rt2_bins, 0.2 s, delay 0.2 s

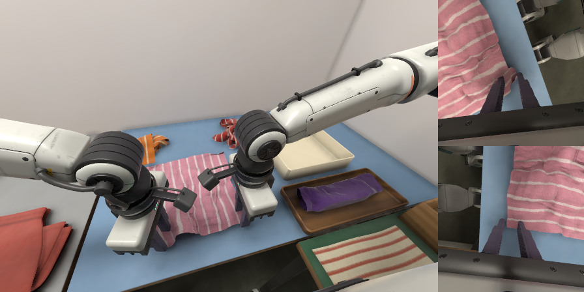R 314 -128 33, 0 0 -100, 100 -2 0, 30. L 313 69 33, 0 0 -100, -96 29 0, 30. Base. Head -15 42. Camera 151 -22 438, 72 -19 -67, -26 -97 0

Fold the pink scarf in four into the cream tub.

0 128 128 123 128 128 128 195 129 129 122 128 128 128 196 128 128 128 128 128
